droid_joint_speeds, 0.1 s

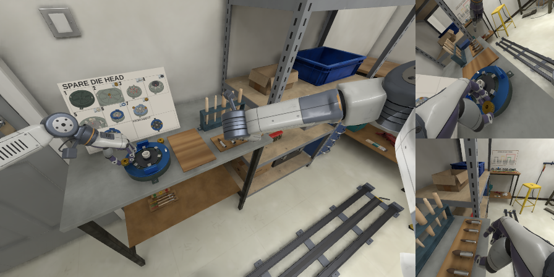R joints 107 25 -119 108 -125 89 -8, 609 -135 968, 55 17 -82, 30 -95 0, 28, tips 15 17 124, 15 77 125, 6 44 74, -10 40 66, -21 39 59. L joints 67 72 -72 100 107 -58 -43, 515 313 910, 0 0 -100, -46 89 0, 22, tips 15 -25 124, 24 -63 125, 5 -62 125, -10 -43 56, -22 -42 51. Torso joints 663. Base. Head 0 43. Camera 133 0 1380, 73 0 -68, 0 -100 0

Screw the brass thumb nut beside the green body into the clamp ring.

[0.00, 0.00, 0.00, 0.00, 0.00, 0.00, 0.00, 0.71, 0.000, 0.000, 0.000, 0.000, 0.000, 0.000, 0.000, 0.000, 0.000, 0.000, 0.000, 0.000, 0.000, 0.000, 0.000, 0.00, 0.00, 0.00, 0.00, 0.00, 0.00, 0.00, 0.92, 0.000, 0.000, 0.000, 0.000, 0.000, 0.000, 0.000, 0.000, 0.000, 0.000, 0.000, 0.000, 0.000, 0.000, 0.000, 0.000, 0.000, 0.000, 0.00, 0.00, 0.00]
